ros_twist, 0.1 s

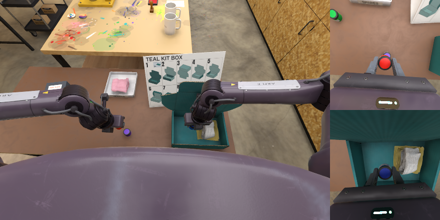R 361 -127 103, 10 0 -99, 7 -100 1, 38. L 333 237 147, 26 -1 -97, 0 -100 1, 39. Base. Camera 118 4 740, 45 2 -89, 5 -100 0

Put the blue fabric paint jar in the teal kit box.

right_twist: {linear: {x: 0.033, y: -0.040, z: -0.109}, angular: {x: 0.02, y: -0.02, z: -0.12}}
right_gripper: {position: 0.000}
left_twist: {linear: {x: 0.000, y: 0.000, z: 0.000}, angular: {x: 0.00, y: 0.00, z: 0.00}}
left_gripper: {position: 0.000}
cmd_vel: {linear: {x: 0.000, y: 0.000}, angular: {z: 0.00}}
